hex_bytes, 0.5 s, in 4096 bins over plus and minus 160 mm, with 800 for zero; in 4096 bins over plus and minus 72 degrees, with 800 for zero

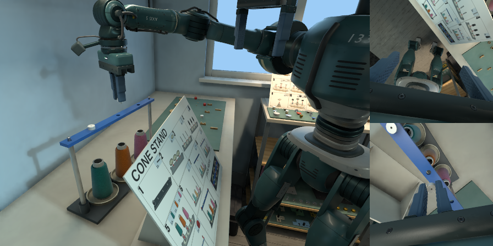R -180 190 577, 0 100 2, -68 -1 73, 16. L 154 38 477, 0 100 0, -41 0 91, 110. Base. Camera 1295, 1 42 91, 100 -3 0

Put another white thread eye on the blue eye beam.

8827C786A800800800EB5800800800800800800000800800800
